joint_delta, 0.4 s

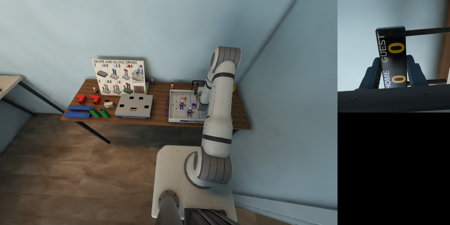R joints 8 59 120 -8 -88 89, 686 -58 938, 100 0 -1, -1 -1 -100, 39. Torso joints 567. Base. Head 3 58. Camera -7 153 1584, 53 2 -85, 5 -100 0

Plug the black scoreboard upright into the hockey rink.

R511508495490498499491 B500500500
